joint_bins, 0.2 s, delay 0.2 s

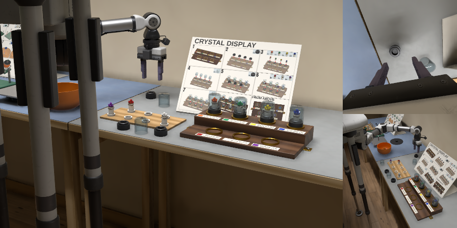R joints -30 89 85 91 91 94 134, 776 -146 897, 0 -1 -100, -26 -97 1, 64. Torso joints 613. Base. Camera -1150 -721 1355, 93 24 -29, 25 -97 0

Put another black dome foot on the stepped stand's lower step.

128 123 128 128 133 128 129 149 129 128 128 128
